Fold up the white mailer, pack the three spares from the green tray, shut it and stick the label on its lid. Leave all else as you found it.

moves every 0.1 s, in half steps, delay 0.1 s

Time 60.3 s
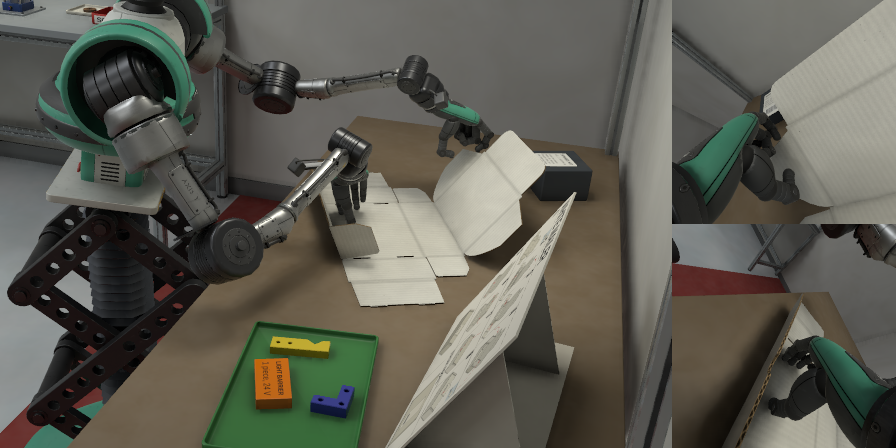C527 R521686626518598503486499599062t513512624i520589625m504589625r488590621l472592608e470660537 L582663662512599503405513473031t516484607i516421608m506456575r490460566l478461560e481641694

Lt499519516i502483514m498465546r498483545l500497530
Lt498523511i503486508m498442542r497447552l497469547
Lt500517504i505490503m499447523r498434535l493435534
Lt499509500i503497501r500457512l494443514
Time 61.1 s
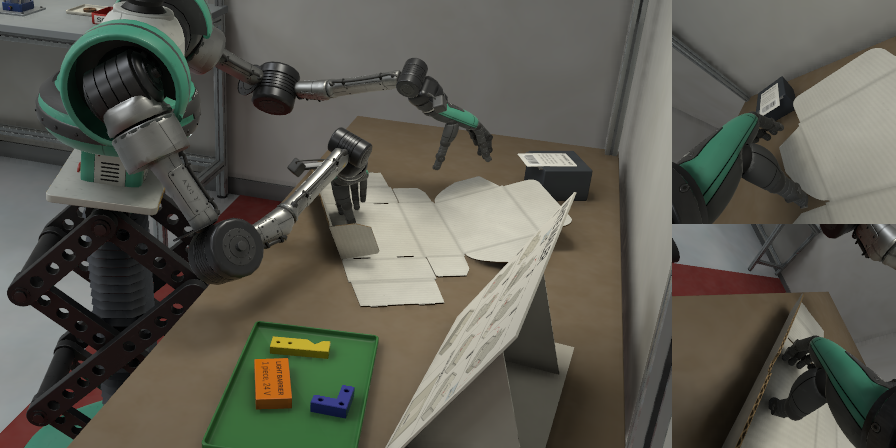C527 R521686626518598503486499599062t513512624i520589625m504589625r488590621l472592608e470660537 L581664661511599503404511474096t515512623i520397625m504394625r488398622l473401605e480641694

R504536494 L517478503495496518500l500497499
L525458506491492531500
L532446507486492540500
L537456507487492542500
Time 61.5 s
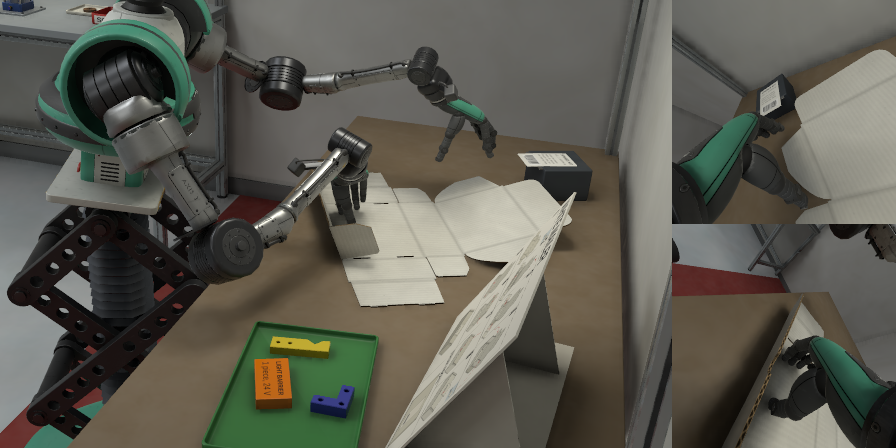C527 R521686626518598503486499599062t513512624i520589625m504589625r488590621l472592608e470660538 L583659662499600500404499471096t515513623i521398625m504393625r488394621l472396602e486635690

L534482506489494537500
L529526506494496523500l500501501
L525564506498496510500
L519588506501498502500l499500500
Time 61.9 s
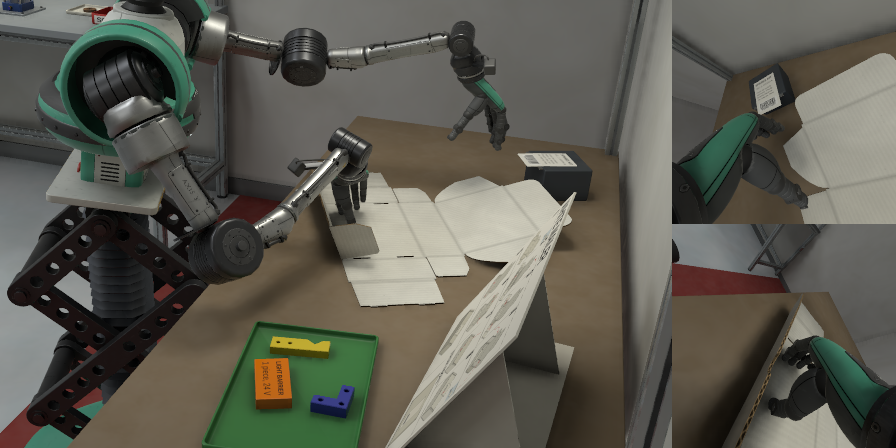C527 R521686626518598503486499599062t513512624i520589624m504589625r488590621l472592608e470660538 L588654662475596491409473469096t515513623i521398625m504393625r488393621l472396602e497617677

L511594504l500499500
L504594503
L496582500
L484554499
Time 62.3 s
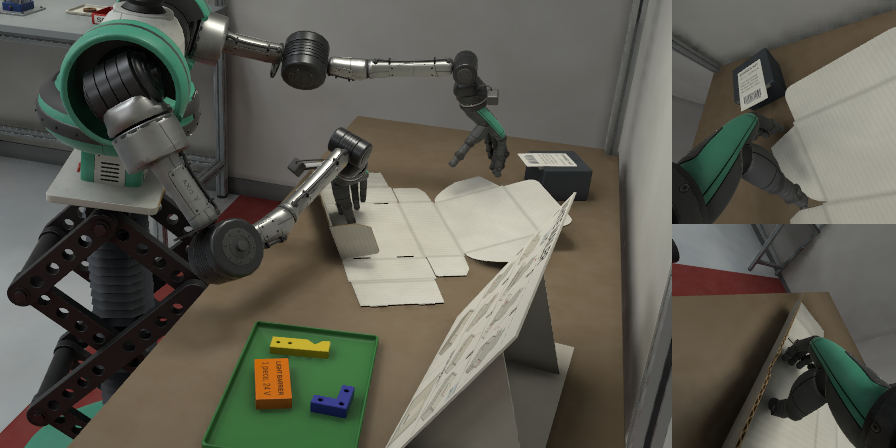C527 R521686626518598503486499599062t513512624i520589624m504589625r488590621l472592608e470660538 L590671662474596491409472468096t515513623i521398625m504393625r488393621l472396602e497620672

L471526496
L466498494e478540546
L463478493498500505500e483522542
L461464492i500507503m500507502
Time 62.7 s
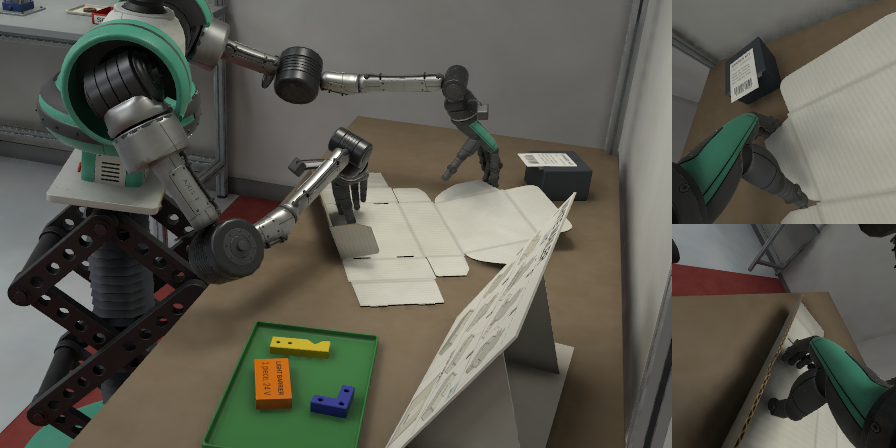C527 R521686626518598503486499599062t513512624i521588625m504589625r488590621l472592608e470660538 L586675662476597491409475468096t515513623i521388622m504388624r487393621l472395602e493629678

L461454492i500499499m500511502
L452456492i500497499m500517504
L443462492499502503500m499522505
L434470492500506500500m499525506
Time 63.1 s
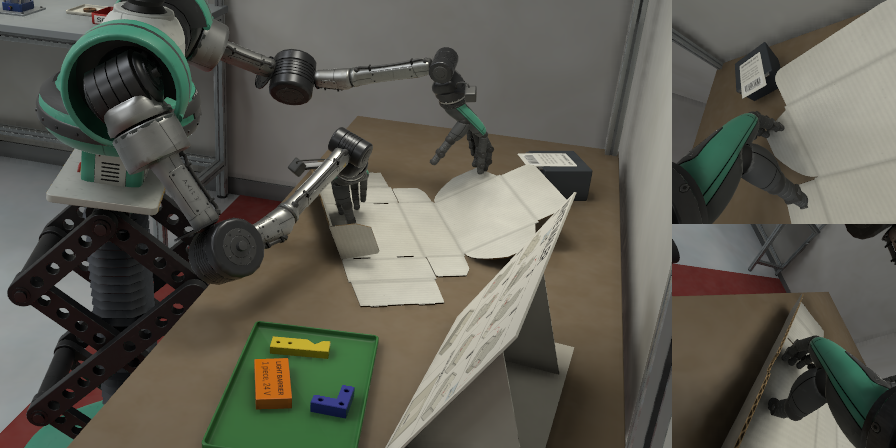C527 R521686626518598503486499599062t513512624i521588625m504589625r488590621l472592608e470660538 L578665661476597491409475468096t515513623i521397625m505377620r487393621l472395602e489632686

L432480493502508499500m499532507
L441494493501508502500m499536508
L455508495500508504500m499540508
L472518498m499543508
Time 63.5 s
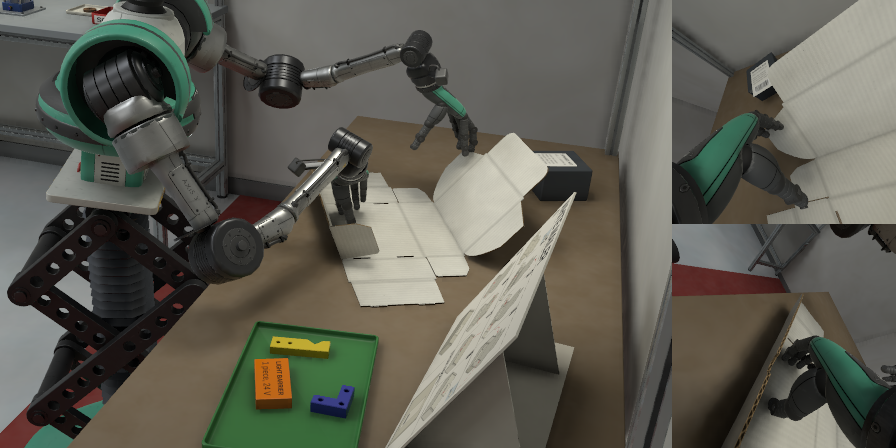C527 R521686626518598503486499599062t513512624i521588625m504589625r488590621l472592608e470660538 L567657660484599495406483472096t515513623i521395624m504373618r487393621l472395602e483637694

Lm500547507
Lm500549506
Lm500551505
hold
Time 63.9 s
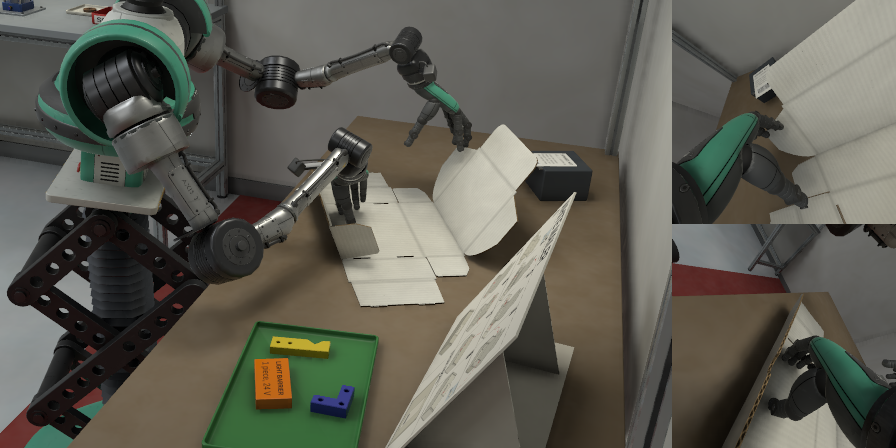C527 R521686626518598503486499599062t513512624i520589624m504589625r488590621l472592608e470660538 L565655660487599496404487474096t515513623i521395624m503377620r487393621l472395602e481638696

L490534498
Lm501547504
L488536499495500518500m502546504
L484536503496510515500
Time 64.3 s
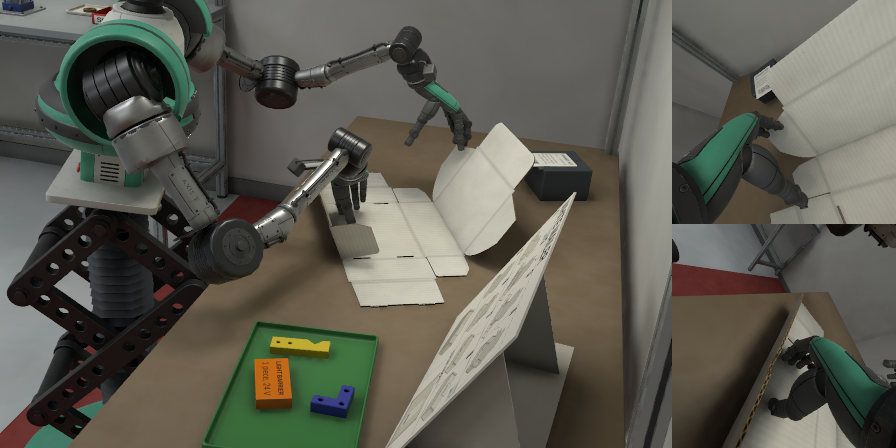C527 R521686626518598503486499599062t513512624i520589624m504589625r488590621l472592608e470660538 L565654660488599496404487474096t515513623i521395624m503380620r487393621l472395602e481638696

L479536508496524511500
L469538515497544504500
L462538523497560499500m502542504
L465540528497572499500m504542504
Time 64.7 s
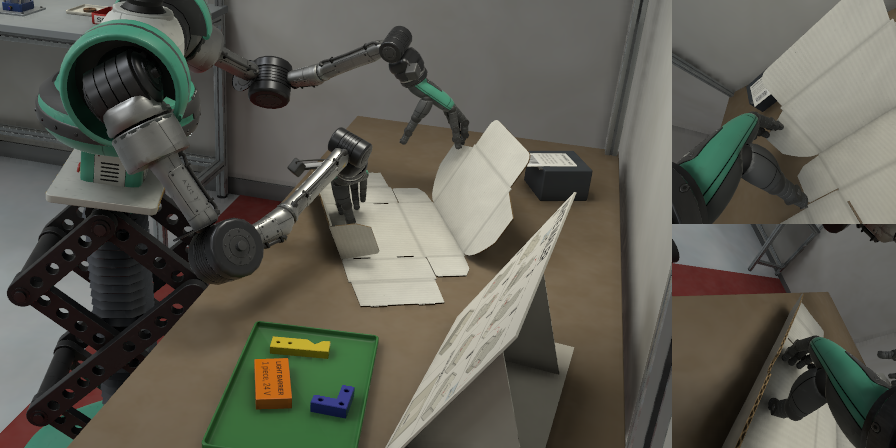C527 R521686626518598503486499599062t513512624i520588624m504589625r488590621l472592608e470660538 L563654663495600500400495494096t515513623i521395624m501383621r488393621l472395602e477640701

L476542529495578504500m505541503
L490546529494582510500m505540503
L500550527494582514500m507537503
L506556522494584516500r501498500
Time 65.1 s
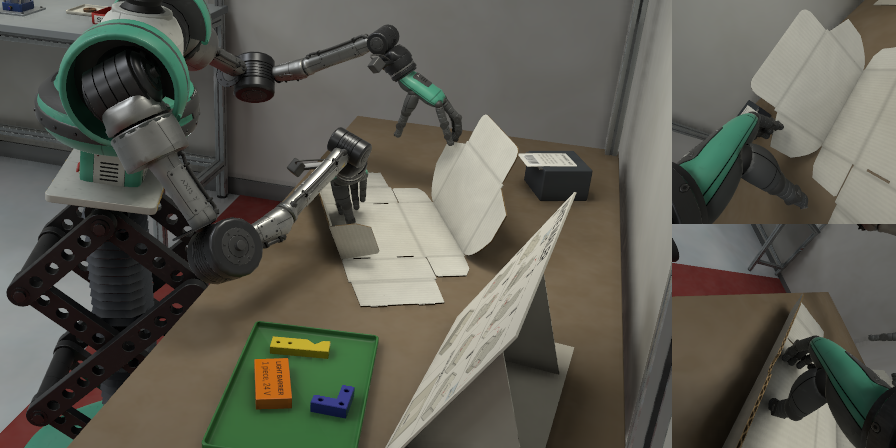C527 R520686626518598504486499599062t513511624i520588625m504589625r488590621l472592608e470660538 L561654670505600500410504543096t515513623i521395624m496391622r486396622l472395602e467640712

L511562513496586520500m510533503
L519574497499586525500l500502501
L535564490499582521500m506503502l500500501
L538546482498568514500m500482501
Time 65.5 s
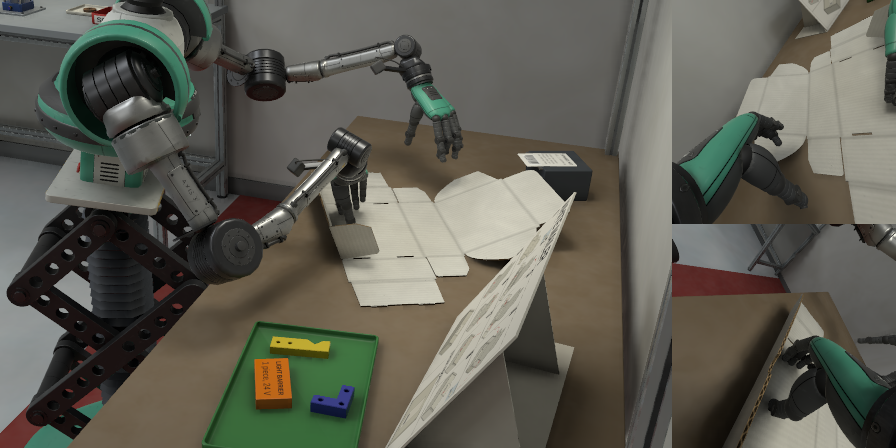C527 R520686626518598503486499599063t513511624i520588624m504589625r488590621l472592608e470660537 L564663672497600497446501584089t515513623i521395624m506423625r487394622l472396602e473638708

L528558475498552510500m498477501
L517568476501532506500m498485500
L509568482502518504500m498489498
L502560490
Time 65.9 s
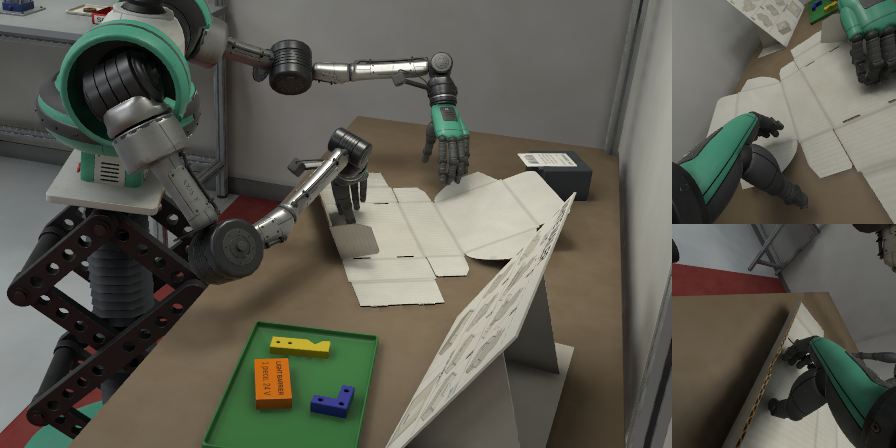C527 R521686626518598503486499599063t513511624i520589624m504589625r488590621l472592608e470660538 L568673667490599497476500597096t515513623i521395624m505399627r487393622l472397603e488628693

L500546496
L503530501
hold
hold
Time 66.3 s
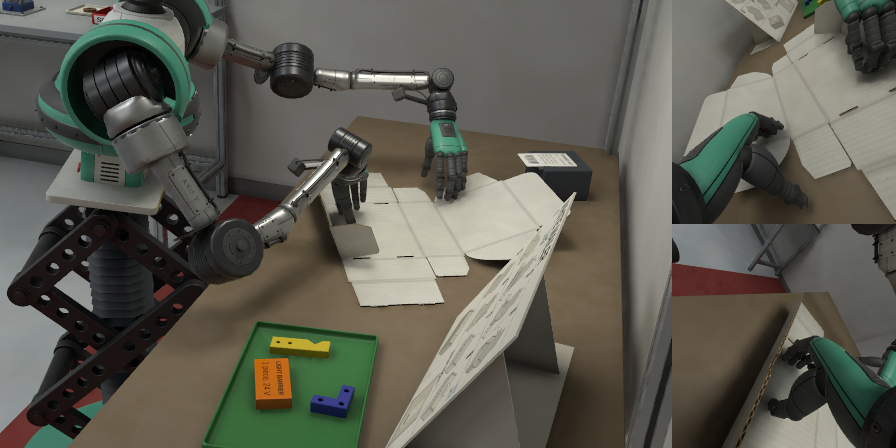C527 R521686626518598503486499599063t513511624i520589624m504589625r488590621l472592608e470660538 L568680666490599498478500598096t515513623i521395624m504394625r488393622l472397603e489629689

L503506501
hold
hold
hold
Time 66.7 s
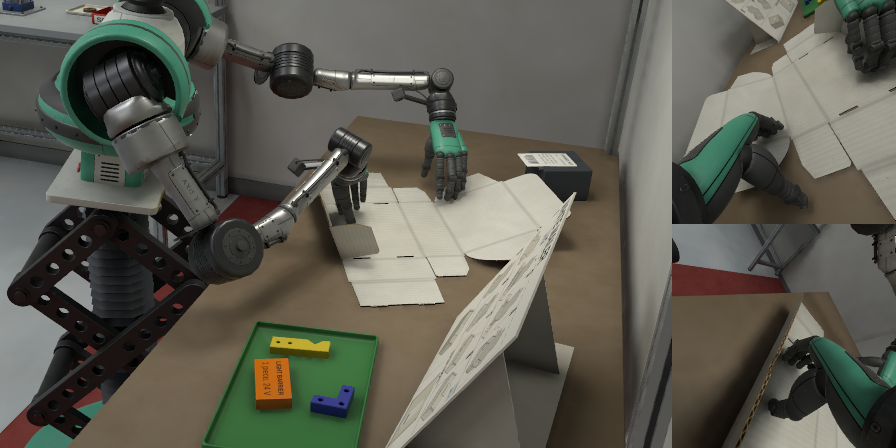C527 R521686626518598503486499599063t513511624i520589624m504589625r488590621l472592608e470660538 L568680666490599498478500598096t515513623i521395624m504394625r488393622l472397603e489629690

hold
hold
L507508501
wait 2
L504508500
hold
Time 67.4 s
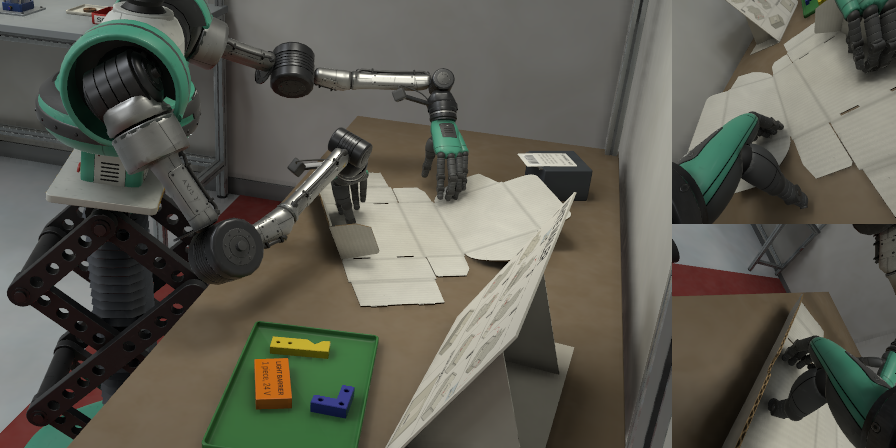C527 R521686626518598503486499599063t513511624i520589624m504589625r488590621l472592608e470660538 L568681666490599498478500598096t515513623i521395624m504394625r488393622l472397603e490629689

hold
hold
L504490503r499500500
L504470505
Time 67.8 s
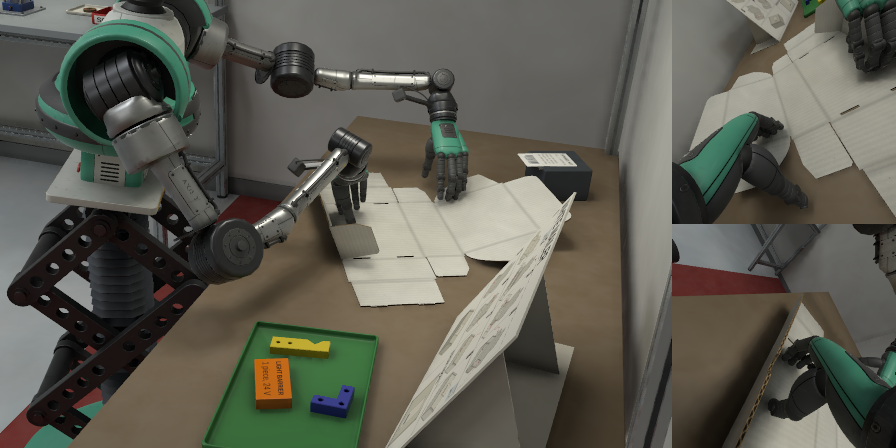C527 R521686626518598503486499599063t513511624i520589624m504589625r488590621l472592608e470660538 L568681666490599498478500598096t515513623i521395624m504394625r488393622l472397603e490629689

L508444507503488501500
L512428505504472500500
L521430506512444501500
L529444504516422501500r501500500e475508544
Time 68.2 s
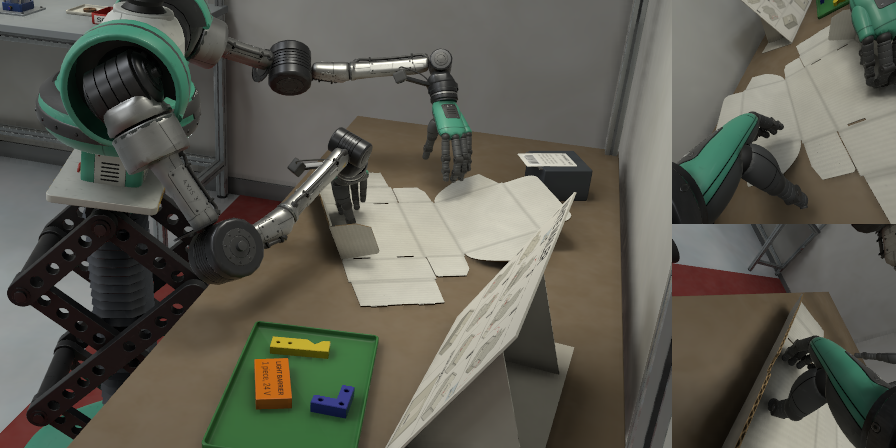C527 R521686626518598503486499599063t513511624i520589624m504589625r488590621l472592608e470660538 L569668667491600499466497594096t515513623i521395624m504394625r487393622l472397603e488629693

L533458499517408503500e481502534
L537466498517404503500
L546476493514404506500
L553486490512404510500
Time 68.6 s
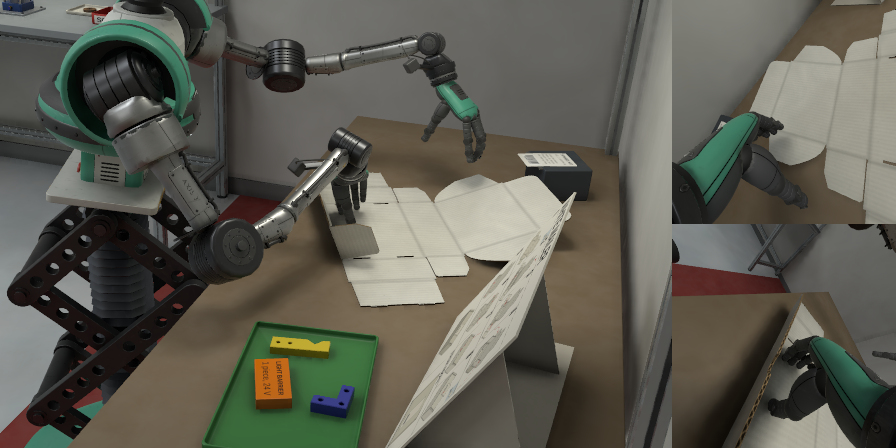C527 R521686626518598503486499599063t513511624i520588624m504589625r488590621l472592608e470660538 L575659668487599505417487555096t515513623i521395624m504394625r488393622l472397603e485630699

L562500485506402513500
L564510484504404513500
L557524484503414514500
L543534488502430513500
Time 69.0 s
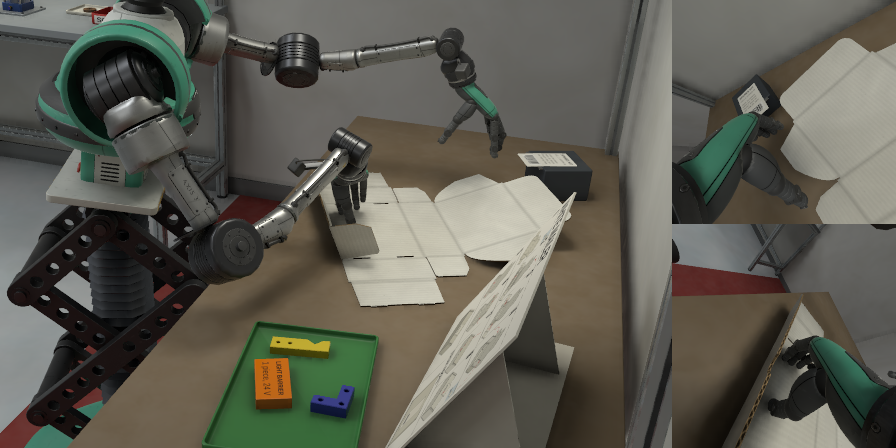C527 R521686626518598503486499599063t513511624i520589624m504589625r488590621l472592608e470660538 L586658664477597496403477493096t515513623i521395624m504394625r488393622l472397603e492623688

L528544493502456508500
L519546497
L512534501503496501500
L507518501
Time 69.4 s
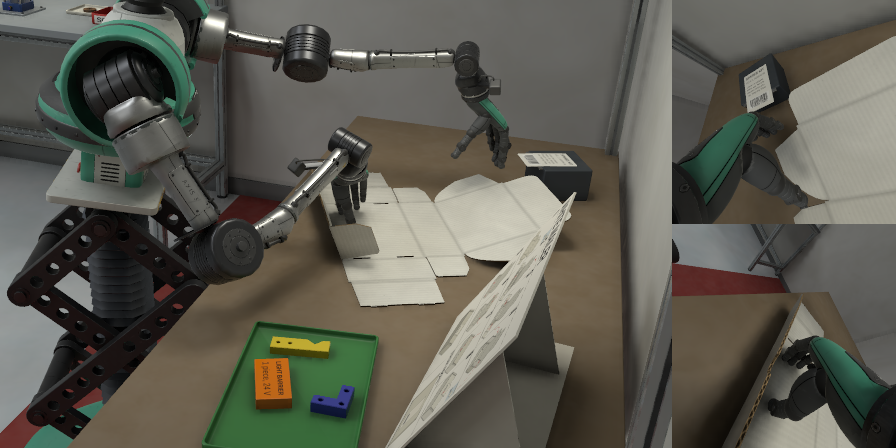C527 R521686626518598503486499599063t513511624i520589624m504589625r488590621l472592608e470660538 L591665662474596490409472468096t515513623i521395624m504394625r488393622l472397603e497616674

hold
hold
hold
L503518501
L503530501
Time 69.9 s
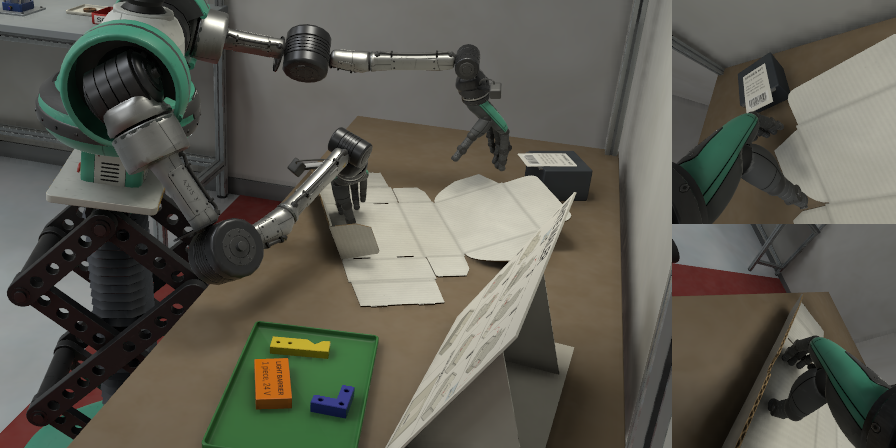C527 R521686626518598503486499599063t513511624i520589624m504589625r488590621l472592608e470660538 L591665662474596491409473468096t515513623i521395624m504394625r488393622l472397603e498615673

L500548500
L500560500
L500566500
L500560500
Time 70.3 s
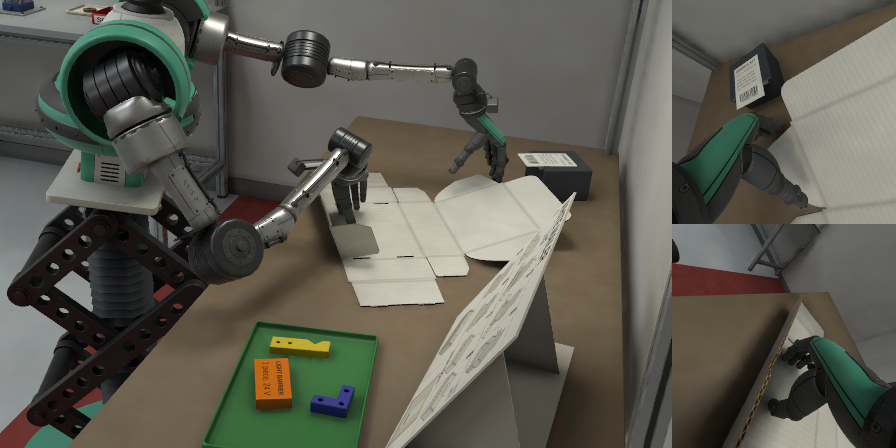C527 R521686626518598503486499599063t513511624i520589624m504589625r488590621l472592608e470660538 L590674662474596491409473467096t515513623i521395624m504394625r488393622l472397603e497618672

L495542498
L492524497
L496514500
hold
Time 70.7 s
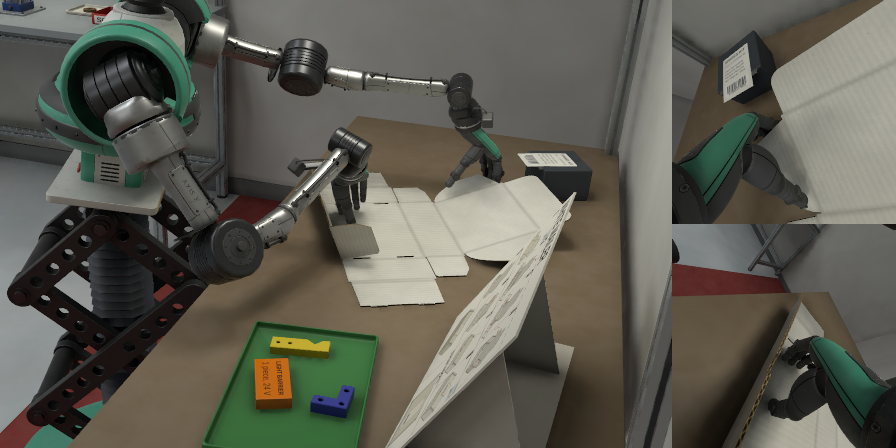C527 R521686626518598503486499599063t513511624i520589624m504589625r488590621l472592608e470660538 L589680662475596491409473467096t515513623i521393624m504394625r488393622l472397603e496623673

L502508499
Li500502501
hold
L500506500i500503501
L498506501i500504501
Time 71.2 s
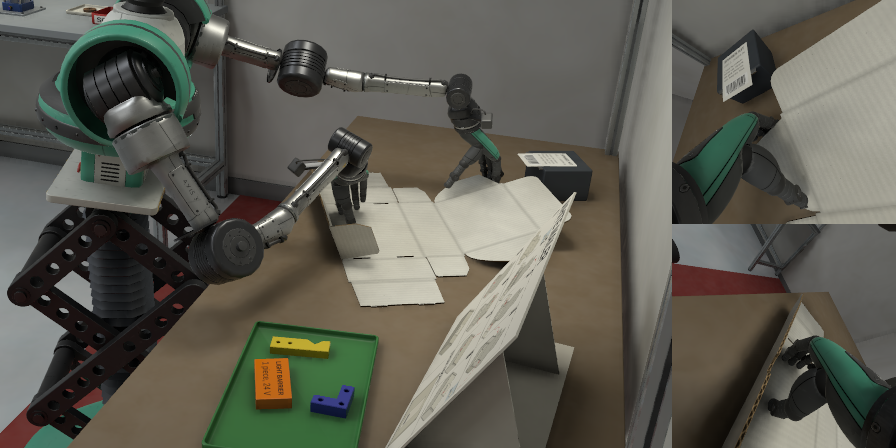C527 R521686626518598503486499599063t513511624i520588624m504589625r488590621l472592608e470660538 L589681662475596491409473467096t515513623i521392623m504394625r488393622l472397603e495624674

L496508500
L495508498
L495508498i500503501
L504506500
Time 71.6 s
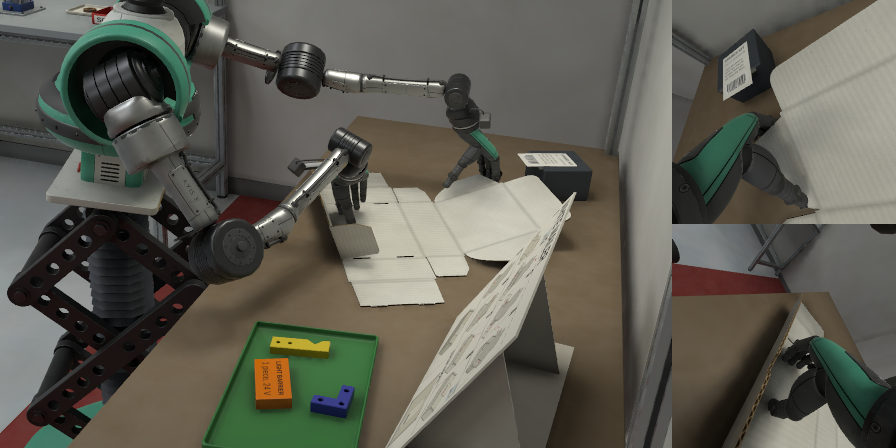C527 R521686626518598503486499599063t513511624i520588624m504589625r488590621l472592608e470660538 L588681662475596491409473467096t515513623i521393623m504394625r488393622l472397603e494625676

Li500506502
Li499506502
Li499505501
Li499505501
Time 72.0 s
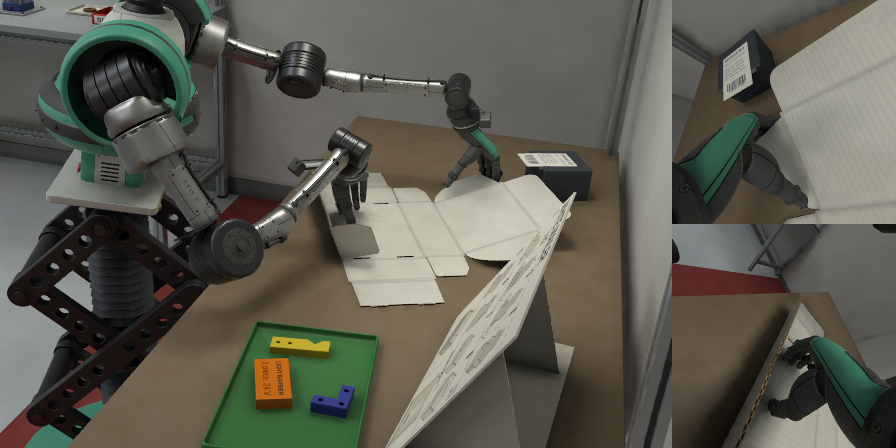C527 R521686626518598503486499599063t513511624i520588624m504589625r488590621l472592608e470660538 L588680662475596491409473467096t515513623i521396624m504394625r488393622l472397603e495625675

Li500505502
Li500506502
Li500508503
Li500508502
Li500508502
L496508497499502503500
L491500495i500507502
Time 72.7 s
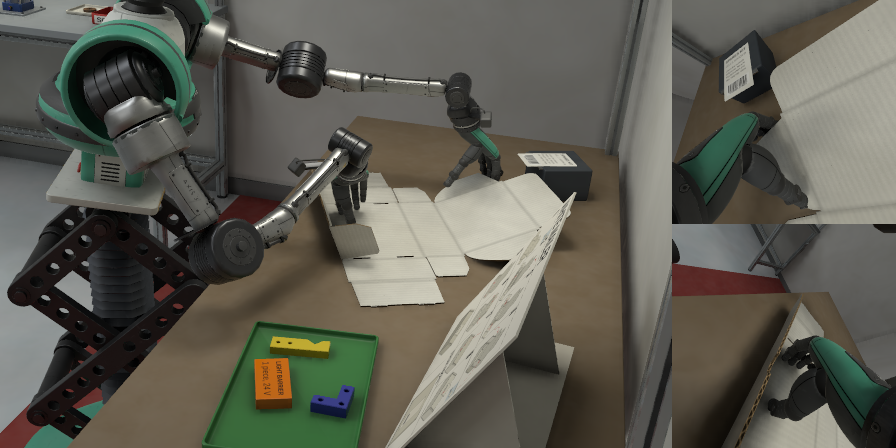C527 R521686626518598503486499599063t513511624i520588624m504589625r488590621l472592608e470660538 L588680662475596491409473467096t515513623i521399625m504394625r488393622l472397603e495624675

L486488494i500508502
L481476494
L471464492
L463456492i500509502
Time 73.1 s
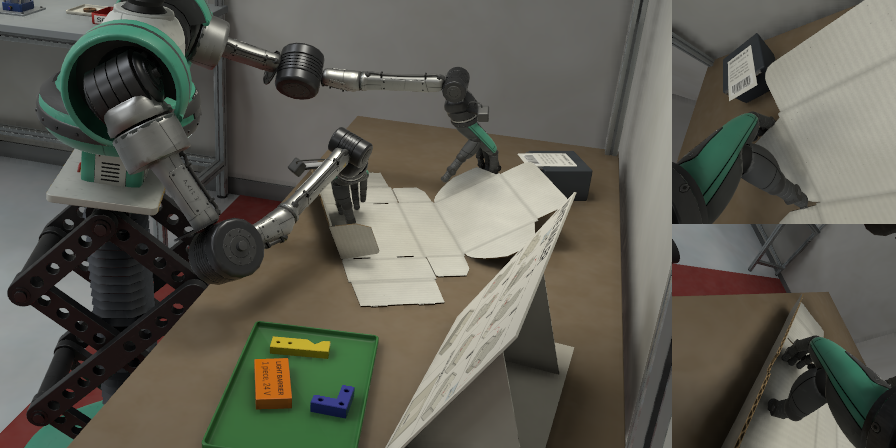C527 R521686626518598503486499599063t513511624i521588624m504589625r488590621l472592608e470660538 L586676662475596491409473467096t515513623i521399625m504394625r488393622l472397603e493627679

L453454490i500509502
L447456488498502505500
L440462487i500507502
L436468487
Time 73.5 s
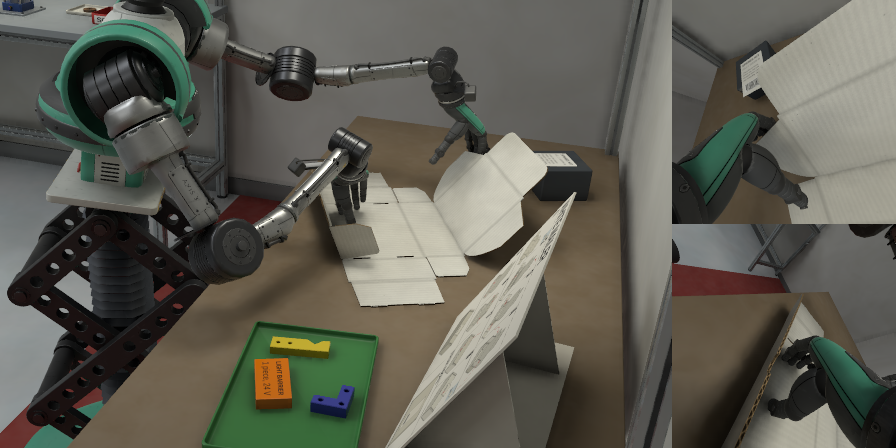C527 R521686626518598503486499599063t513511624i520588624m504589625r488590621l472592608e470660538 L577665661475597491409474467096t515513623i520404626m504394625r488393622l472397603e489631688

L441478489i501503500
L456484492i501499499
L475494494i501496499
Li500498500
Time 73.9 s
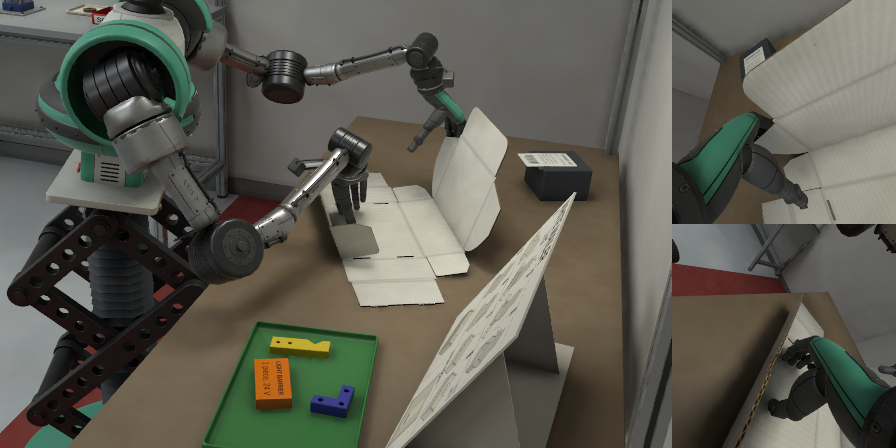C527 R521686626518598503486499599063t513511624i520588624m504589625r488590621l472592608e470660538 L566659659475596491409473468096t515513623i521408627m504394625r488393622l472397603e485634694

hold
Li499500500
Li500498499
L501506502500502500500i500497499
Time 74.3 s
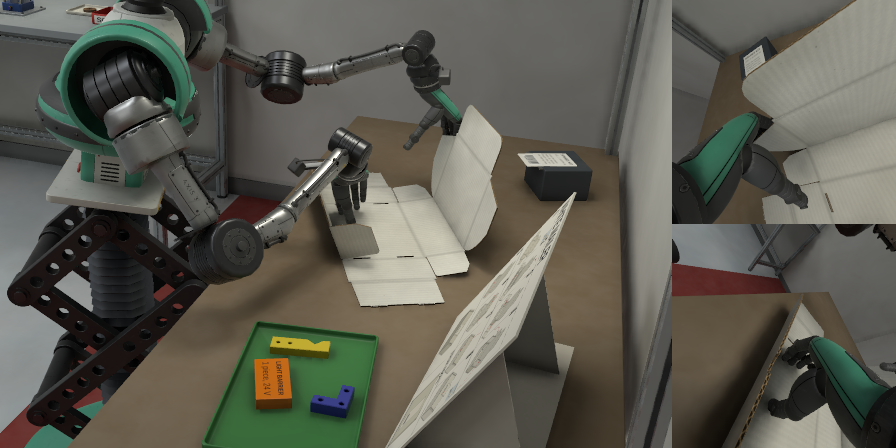C527 R521686626518598503486499599063t513511624i520588624m504589625r488590621l472592608e470660538 L564658659474596491409472468096t515513623i521404627m504394625r488393622l472397603e485635694

L495506504500512496500i500499500
L490506512501528488500i500499500l500498499
L483506520501548479500i500501500
L476506527500562473500e439514576
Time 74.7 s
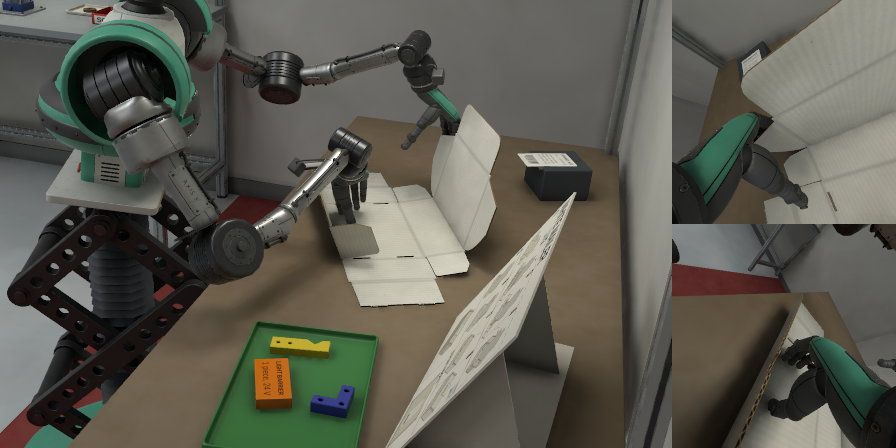C527 R521686626518598503486499599063t513511624i520589624m504589625r488590621l472592608e470660538 L563658660476597493406475476096t515513623i521401626m504394625r488393622l472397603e482636697

L476508534498572474500i500502500
L484508535496578478500
L498510537493580486500i500502501
L509512536491580491500i500502501
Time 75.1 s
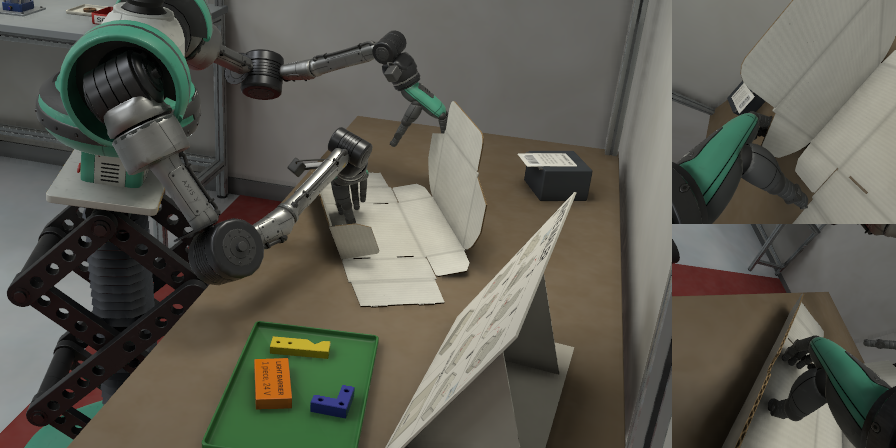C527 R521686626518598503486499599063t513511624i520588624m504589625r488590621l472592608e470660538 L559659666492600500403492522096t515513623i521402626m504394625r488393622l472395602e471638711

L518516533491580495500i500503501
L526520525490582498500
L535526512491582504500i500503501
L539536499494578505500i500503501
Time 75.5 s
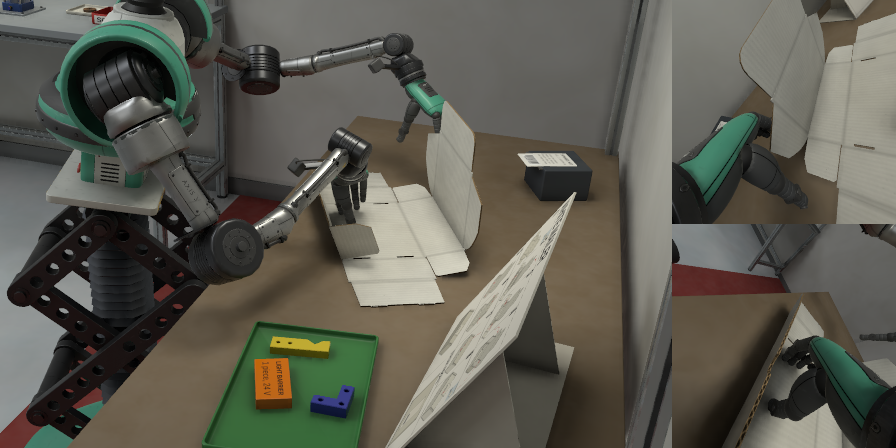C527 R521686626518598503486499599063t513511624i520588624m504589625r488590621l472592608e470660538 L561661672496600498429498571096t515513623i521403626m504394625r488393622l472395602e471636712

L538552482496568506500i500502500
L530564474498554505500i500499499
L518570473500534504500i501497499
L508568480501518502500i501499500
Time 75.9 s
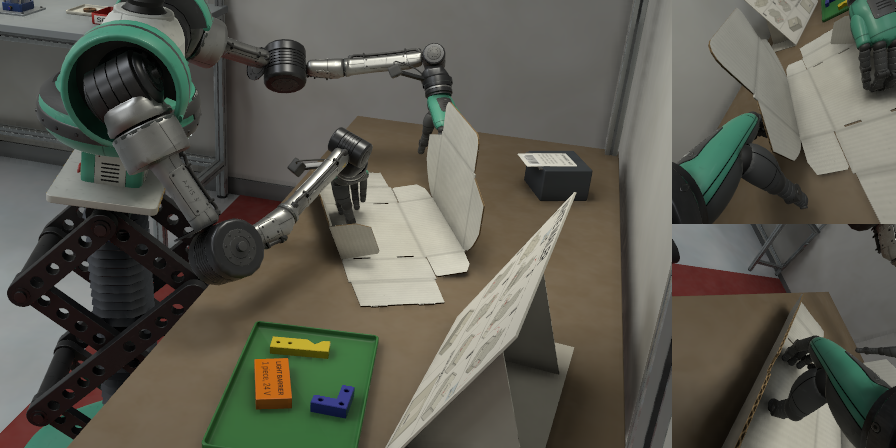C527 R521686626518598503486499599063t513511624i520588624m504589625r488590621l472592608e470660538 L568669669490599497470500595096t515513623i520406627m504394625r488393622l472395602e487629697

L504560489i500496500
L501546497502502499500i500495499
L501530502t501499500i501492497
Li501494497
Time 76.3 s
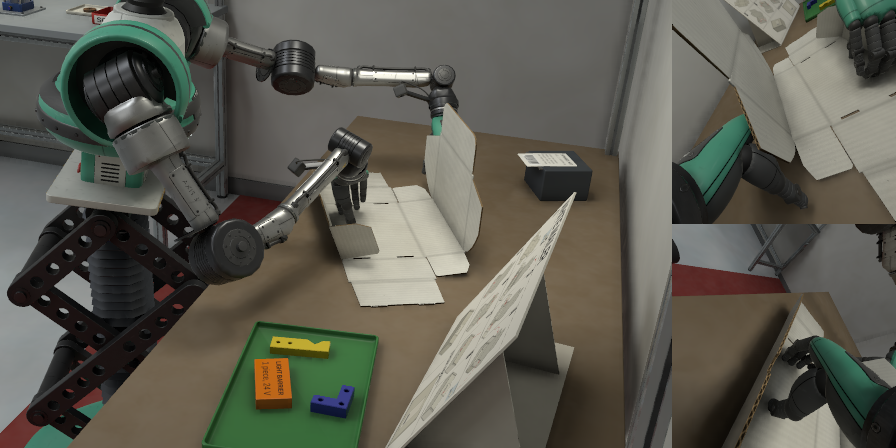C527 R521686626518598503486499599063t513511624i520588624m504589625r488590621l472592608e470660538 L568679665489599497478501598096t515513623i520399626m504394625r488393622l472395602e490628690

Li502493497
Li502492497
Li503492497
Lt500501500
Li503493497
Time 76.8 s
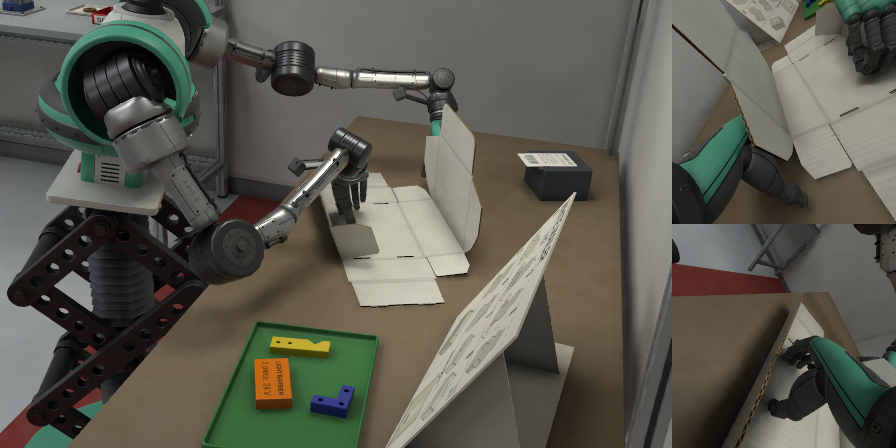C527 R521686626518598503486499599063t513511624i520588624m504589625r488590621l472592608e470660538 L568680666489599497478501598096t516512623i520396625m504394625r488393622l472395602e490628690

hold
hold
Li502494497
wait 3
Lt499499499
hold
hold
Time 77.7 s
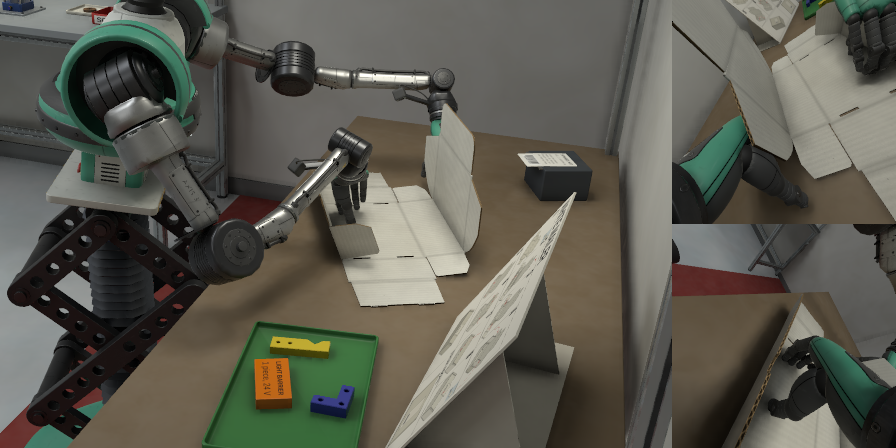C527 R521686626518598503486499599063t513511624i520588624m504589625r488590621l472592608e470660538 L568680666489599497478501598096t515512623i521394624m504394625r488393622l472395602e490628690

Lt500499500
L502504499500502500500t501498501
L499496498501504502500t501497501
L495486498500506504500t501496501
L490474498502506504500t501497501
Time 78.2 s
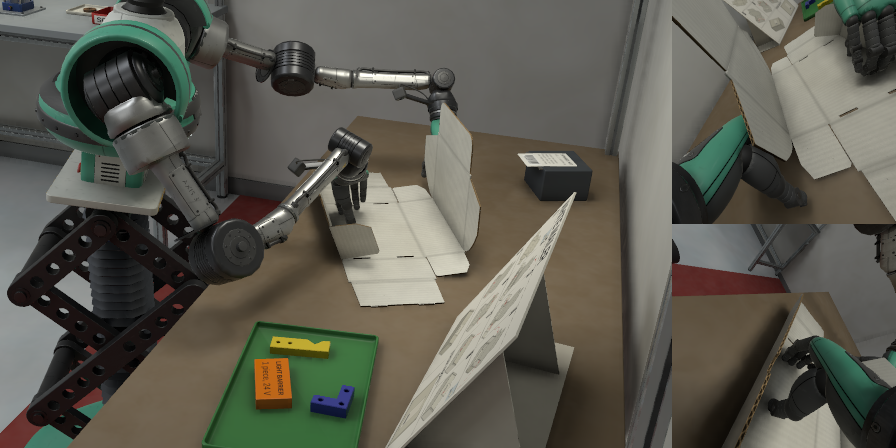C527 R521686626518598503486499599063t513511624i520588624m504589625r488590621l472592608e470660538 L568680666489599497479501598096t515510623i521394624m504394625r488393622l472395602e490628690

L483466497501506502500t501500501
L471460496499506503500t500503500i504494498
L460458495498506505500t499504499i505494498
L447464497499506507500t499504499i506495498
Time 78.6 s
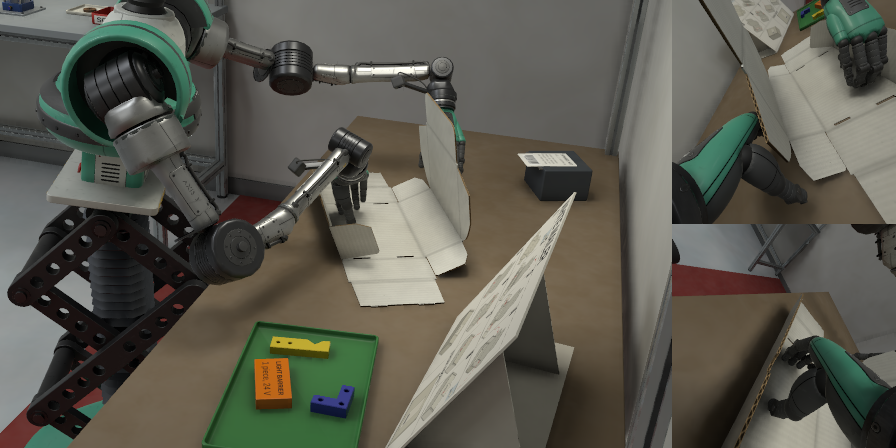C527 R521686626518598503486499599063t513511624i521588624m504589625r488590621l472592608e470660538 L564673665487599497482500598096t516509624i519394624m504394625r488393622l472395602e488629694

L438476497499506507500
L431492496499506507500t500501500i507499500e454526547
L430506494499506507500i506501501
L431522491i506504502
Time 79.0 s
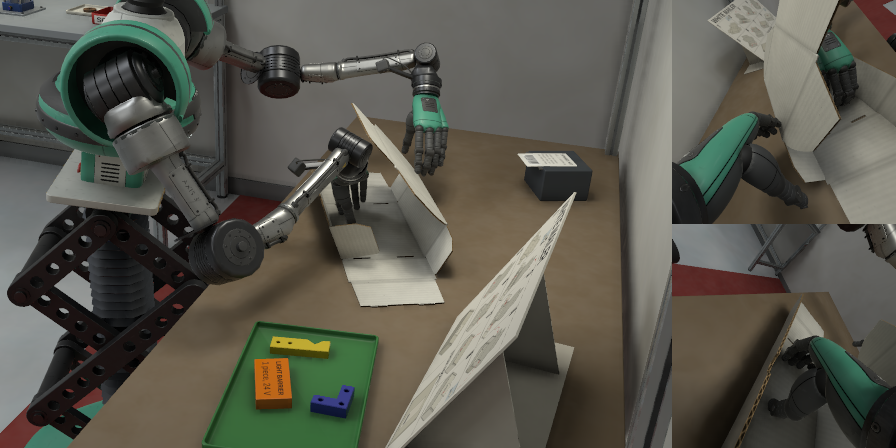C527 R521686626518598503486499599063t513511624i521588624m504589625r488590621l472592608e470660538 L553665665485599496485501599096t515513623i520388621m504394625r488393622l472395602e480634702

L435536490i506507503
L447540492i506509504
L460536495i504511504
L470532499i503512505
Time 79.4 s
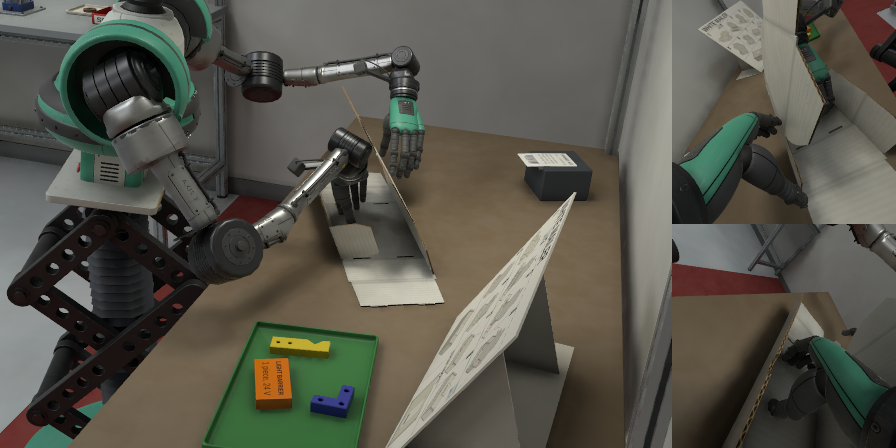C527 R521686626518598503486499599063t513511624i520588624m504589625r488590621l472592608e470660538 L541668663483598495486502599096t515512623i523387621m504394625r488393622l472395602e471640709

L478526500i501512504
L487518502i501511504
hold
Li501508503
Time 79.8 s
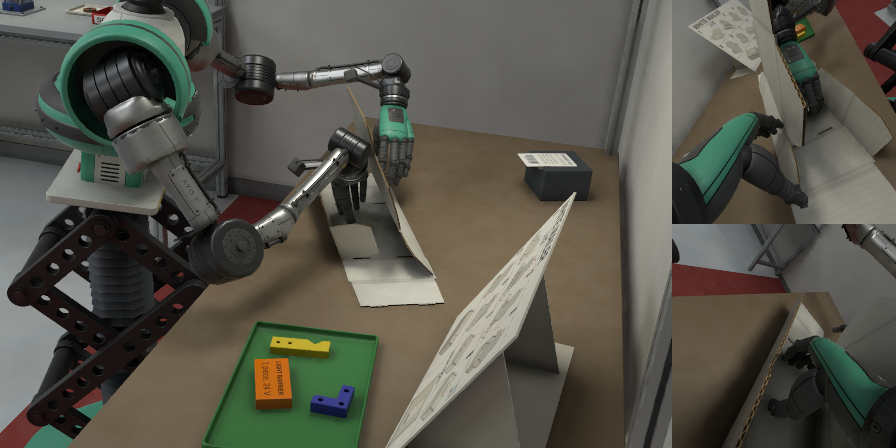C527 R521686626518598503486499599063t513511624i520589624m504589625r488590621l472592608e470660538 L536671662483598496486502599096t515512623i522393624m504394625r488393622l472395602e467642711

hold
L499508503
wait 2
Li502504501
Lt500495501i501505501m500502500r500501500l500501501
